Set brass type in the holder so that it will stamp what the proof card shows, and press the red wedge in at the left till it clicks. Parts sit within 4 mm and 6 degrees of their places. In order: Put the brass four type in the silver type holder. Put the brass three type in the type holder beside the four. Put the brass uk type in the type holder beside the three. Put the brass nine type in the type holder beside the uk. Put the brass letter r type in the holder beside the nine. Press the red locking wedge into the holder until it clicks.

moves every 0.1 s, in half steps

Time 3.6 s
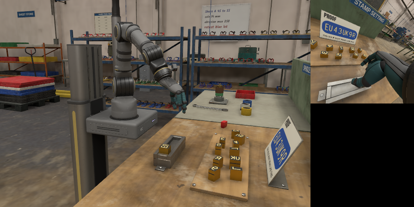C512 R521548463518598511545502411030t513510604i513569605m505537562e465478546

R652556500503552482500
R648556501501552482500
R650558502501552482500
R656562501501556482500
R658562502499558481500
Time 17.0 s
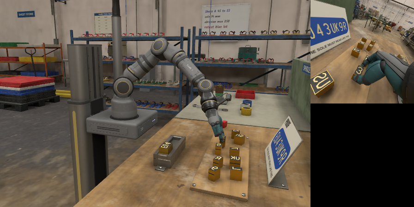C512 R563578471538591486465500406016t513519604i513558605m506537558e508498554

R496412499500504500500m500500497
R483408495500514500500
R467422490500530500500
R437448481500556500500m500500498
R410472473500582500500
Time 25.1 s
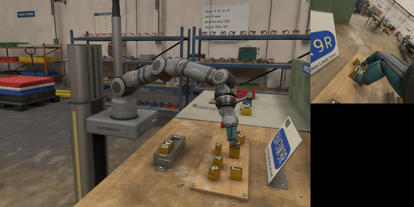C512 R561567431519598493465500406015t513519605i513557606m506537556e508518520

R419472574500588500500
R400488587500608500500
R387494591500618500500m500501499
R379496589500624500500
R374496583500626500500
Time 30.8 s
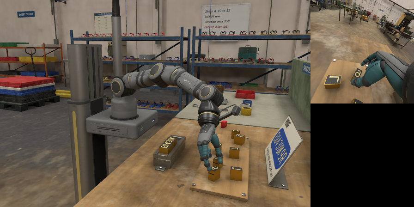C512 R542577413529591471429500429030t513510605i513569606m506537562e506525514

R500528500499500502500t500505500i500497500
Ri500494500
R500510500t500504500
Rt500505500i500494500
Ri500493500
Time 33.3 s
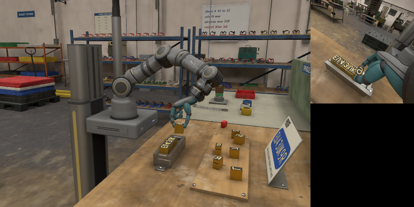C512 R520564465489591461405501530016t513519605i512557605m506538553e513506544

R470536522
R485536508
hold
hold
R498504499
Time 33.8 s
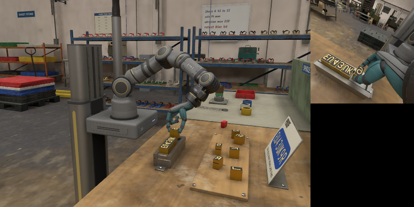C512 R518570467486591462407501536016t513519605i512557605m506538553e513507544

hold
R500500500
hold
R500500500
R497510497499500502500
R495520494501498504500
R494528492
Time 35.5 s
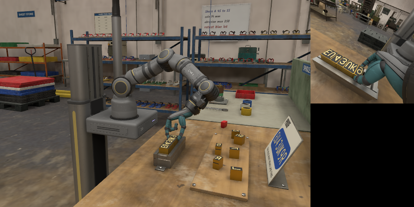C512 R517576466485591462406499535016t512519604i512558605m506538553e515510542

R500498500t501499500i500501500
R500492500t501499500i500501500
R500472500t500499500i500502500
R503452497500496500500t500498500i500503500
R513448485502486499500t500492500i500510499m500499504
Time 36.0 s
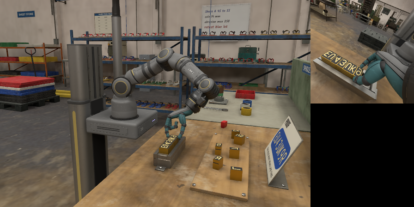C512 R517573466485591462406499535021t513516604i512561606m506538553e514509543

R526458468504470499500m500500505
R548474439511442499500t500495500m500500505
R570488415515416498500m499500505
R588494395517396499500m499500504
R597496385519386499500m500499504
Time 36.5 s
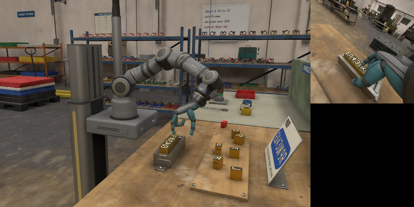C512 R526568455499594466400499500031t512509604i512570605m505537560e513509539

R603498381518382503500
R604498379517382505500
R596502389515392507500
R582506404510406507500
R558522432507432504500
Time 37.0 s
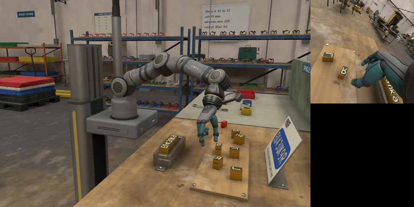C512 R545569435515597483425500434031t512509604i512570605m506536562e510515525

R536536459503458503500
R517542480
R507538492
hold
R501512498
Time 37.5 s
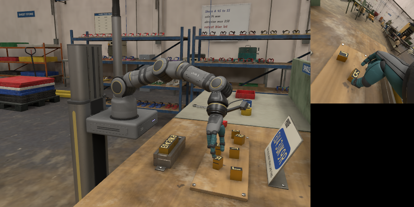C512 R549575429516598487438500422031t512509604i512570605m506536562e510520521

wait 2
R500500500
hold
R500502500t500503500i500497501
R500514500t500505500i500494501
R500526500t500505500
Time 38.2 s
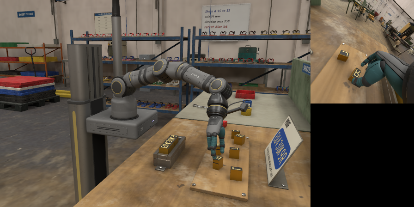C512 R549576429516598487438500422028t513511604i512567606m506536562e510521521

R500532500t500505500i500495500
R502526501t500504500i500493500
R502518501t500504500i500493500
Rt500504500i501493500
R500504500500498500500t500504500i501498500
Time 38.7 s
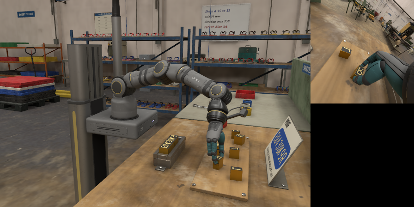C512 R549580429516598487438500422018t513517605i512559606m506536562e510522521

Ri501494499
Rt501511498i502487497m500500498
Rt502518495i503479493m500500497
R500498500t502520494i503478492
R500494500t502521494i503478492m500500497
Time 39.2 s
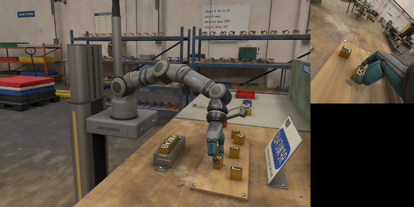C512 R549581429516598487438500421016t513518604i513557605m506536559e510522521

R500482500m500500497
R500464500
R498434499m500500497
R496408505500504500500
R491406522500516500500
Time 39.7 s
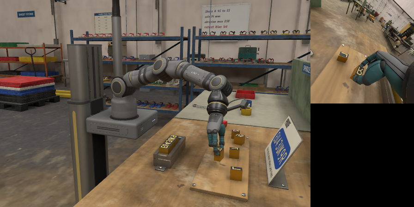C512 R549571430516598487438500422016t513518604i515557606m506536555e509520521

R485422548500534500500t503521494m500500498
R472450586500562500500
R456474618500586500500
R439488640500604500500t503521494m500501499
R423496650500614500500
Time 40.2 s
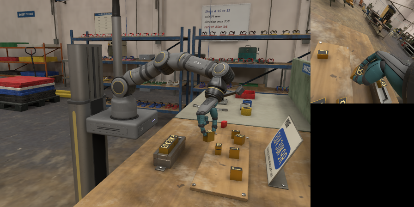C512 R542564447510598481410501456016t513518604i515557606m506537553e511512530

R408496645499618502500
R395498633501618502500
R391500611501610502500
R399504586501594502500
R424516556501568502500t504521494m500501499
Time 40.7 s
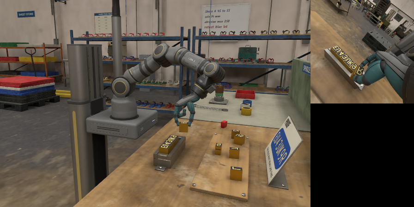C512 R524564469496598479403501523016t513518604i515557606m506537553e510505539

R453530532502542501500
R475536513
R488534505
hold
hold
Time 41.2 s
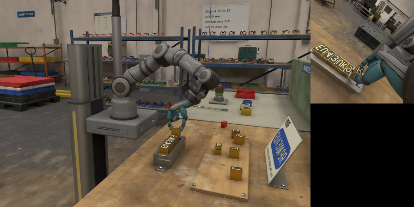C512 R519569472493598481407501536017t515518604i515557606m506538552e510504540

hold
hold
hold
R499510498504500501500
R497522497508500502500
R495530494
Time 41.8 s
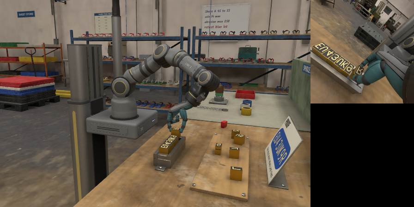C512 R519571472493598483407499536017t515518604i515557606m506538552e511505539

R495530494
R495524494
R499520498
R499512498
hold
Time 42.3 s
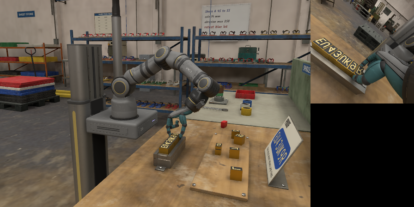C512 R518576471492598484407498536017t515518604i515557606m506538552e512508537

hold
hold
R500500500t501516496i500484495
Rt501506499i500494499
R500498500t500499500i501500500
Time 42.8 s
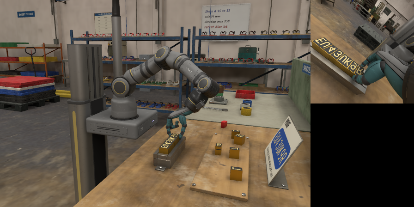C512 R518576471492598484407498536018t516517604i513557606m506538552e512508537

R500490500t500499500i501501500
R500468500t500498500i501502500
R503448503501498498500t500498500i501502500
R518448518502490499500t500495500i501507500m500499502
R536462538502480499500t498492500i499510500m500499505
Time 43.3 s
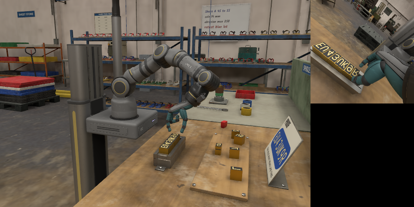C512 R519571471493598484406499535023t515514605i515561606m506538553e511506538

R567478568506464500500t498495500m500498506
R591490594507452498500t498497500i498505500m500499506
R607496614509442498500m500500505
R617498625511436499500t499500500
R618500628511434499500m500500503
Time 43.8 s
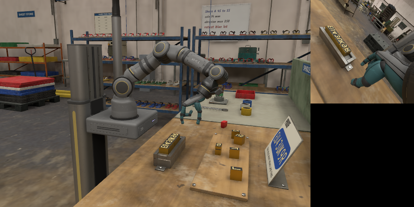C512 R537568490498599487400499502031t513509605i513569606m506537561e510501550

R622500629511434499500i499500499
R622500627511434499500
R622500627510434501500
R622500627510434501500
R620500628510434503500
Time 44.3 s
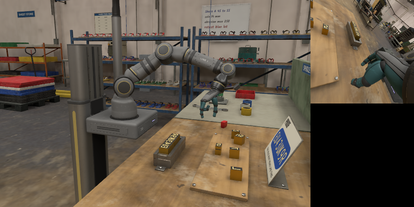C512 R558568512502600493407499464031t513509605i512569605m506536562e512503560

R622498629510434503500
R619500626509436505500
R607506614507442504500
R589518594505450504500
R560538564504466501500
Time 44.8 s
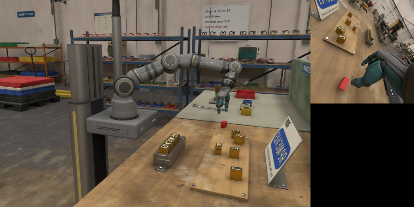C512 R581569536500600499430499429031t513509605i512569605m506536563e519515566

R535556538
R516558515
R507550504
R502532501
hold
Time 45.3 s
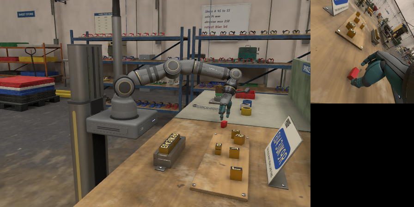C512 R584578539500600500434500425031t513509605i512569605m506536563e522522567

hold
hold
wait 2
R499512498502498501500t500505500i501495500
R499524498
R499530498i500495500
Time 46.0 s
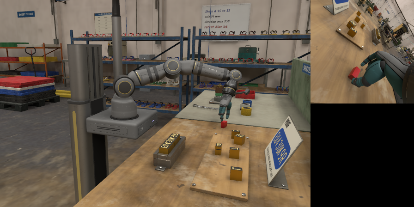C512 R584580539500600500434500424026t513512605i513566605m506536563e522522567

R499526498t500504500i500495500
R499518498t500504500
Rt500504500i500496500
Rt500504500i500496500
Rt500505500i500496500
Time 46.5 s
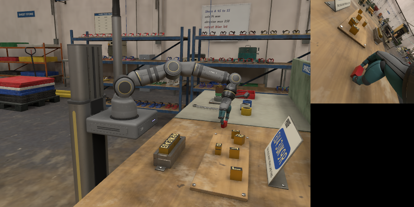C512 R584584539500600501435500424018t513517605i513560605m506536562e522523567

Rt500502500i500501500
Rt501514497i502488497m500500499
R501498498t502528490i504474490m500500497
R501492498t504537482i506464482
R499478498t504536483m500500497
R499460498i503463481m500500497
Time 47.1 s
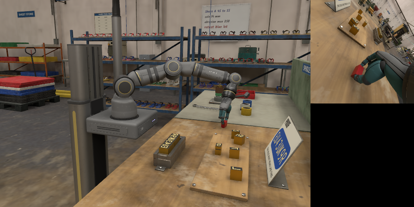C512 R584583539500600501435500424014t512521604i514559605m506536560e522523567

R499426498
R495400496500502500500t505535483i506464482m500500497
R481394482500510500500
R462410461500522500500
R432440429500538500500m500500497
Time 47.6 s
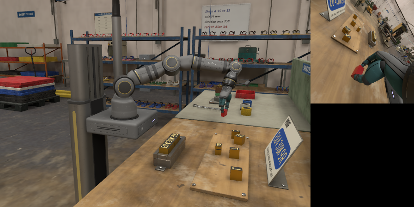C512 R582567537500600500432500427014t513521604i513559605m506536556e520517565

R404468402500554500500
R384486381500564500500
R371494373500570500500
R367498368499574502500t505535483m500501499
R367498368499574502500
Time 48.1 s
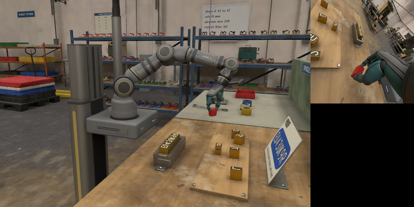C512 R562563517501600500409501458014t513521604i513559605m506537553e513504560

R367500368499574502500
R367498368500574500500
R367498368500574500500
R369498368500574500500
R375500374499570502500
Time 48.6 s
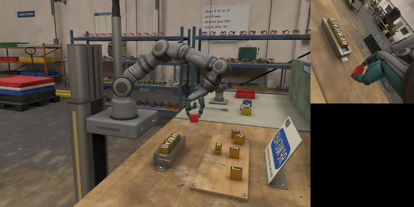C512 R538563492501600500400501505014t514521604i513559605m506537553e509500548

R386504386499564502500
R413516415499548502500
R442530443500532500500
R469536470
R487534488
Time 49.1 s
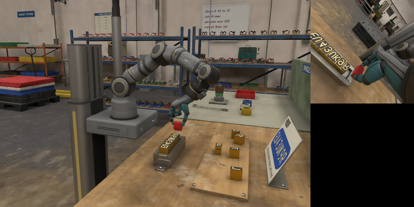C512 R522567477500600500406500535014t514521604i513559605m506537553e508504536

R495524496
hold
hold
hold
hold
R500512494499500502500
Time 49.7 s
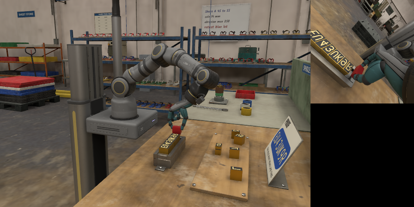C512 R521570476500600500407500536014t514521604i513559605m506537553e509504535

R501522490499498504500
R499530489
R500530492
R499526496
R499524498
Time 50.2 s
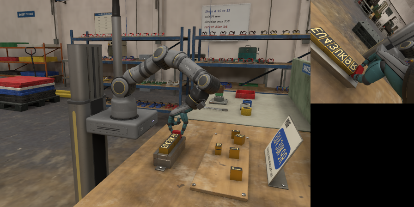C512 R521574475499600500406499535014t514521604i513559605m506537553e510507534

R499520498
R500518500
R500516500
R500518500
R500518500
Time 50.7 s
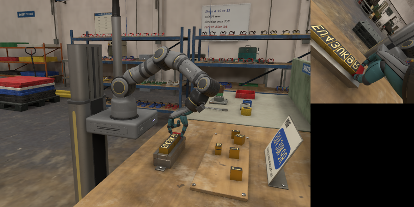C512 R521576475499600499406499535014t514521604i513559605m506537553e511508534

hold
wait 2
R500508500
R500500500
R500496500
R501494498
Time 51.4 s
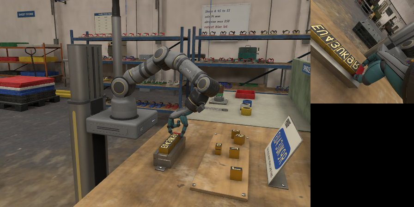C512 R521576475499600499406499535014t514521604i513559605m506537553e510508534

R500494500
hold
R500494500
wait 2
R500496500t501520494i503480494
Rt500500499i500499500
R500498500t500499500i500501500
Rt500499500i500501500
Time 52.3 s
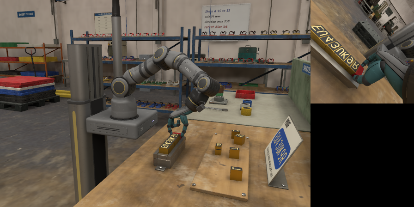C512 R521576475499600500406499535018t513519604i512561605m506537553e510508534

R500498500t500499500i500501500
R500494500t500498500i500502500
R500472500t500490500i500509500m500499504
R499448496t499485500i500515500m500499506
R494432484m500499507
R486428464i500507500m500500505
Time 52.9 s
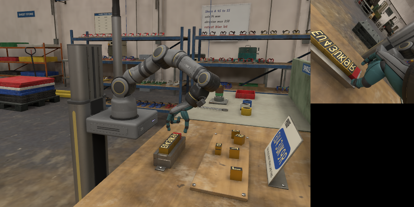C512 R521570474499600500406499535036t513506604i512574605m506536558e509506534

R474424434i500501500m499500504
R467424410
R468434413
R473452429
R484472457
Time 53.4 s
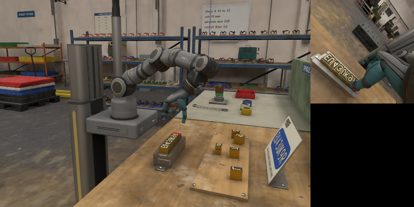C512 R516558462499600500406499535040t512503604i512576605m505536562e506509524

R492486479
hold
hold
hold
hold
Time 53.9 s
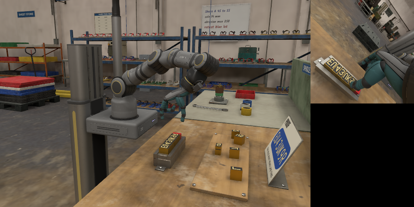C512 R515556458499600500406499535040t512503604i512576605m505536562e505511521

hold
hold
hold
hold
hold
